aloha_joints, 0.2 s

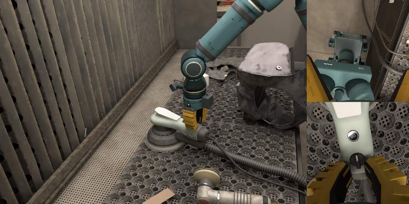R joints 44 2 -33 113 -4 45 34, 149 -604 133, 0 0 -100, -95 31 0, 20. L joints -38 26 3 78 -16 90 44, 462 -54 385, 0 0 -100, 0 -100 0, 87. Torso joints 103. Camera 934 -398 659, -81 -35 -48, -34 93 -11
[-0.670, 0.458, 0.058, 1.357, -0.285, 1.566, 0.761, 1.00, 0.769, 0.039, -0.576, 1.978, -0.075, 0.792, 0.592, 0.23, 0.103]

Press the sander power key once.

[-0.670, 0.459, 0.058, 1.356, -0.285, 1.566, 0.762, 1.00, 0.768, 0.029, -0.576, 1.961, -0.080, 0.817, 0.592, 0.21, 0.103]
